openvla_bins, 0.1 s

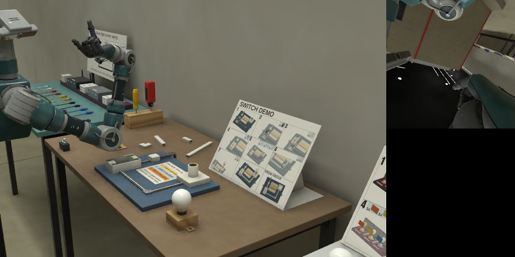R -392 -342 1605, -40 -72 -57, -30 69 -66, 72, tips 15 -12 123, 16 105 124, 6 44 74, -10 40 67, -22 39 60. Base. Camera 688, -1 -95 -31

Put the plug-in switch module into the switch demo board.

108 125 148 97 128 102 191 128 128 128 128 128 128 128 128 128 128 128 128 128 128 128 128 128 128
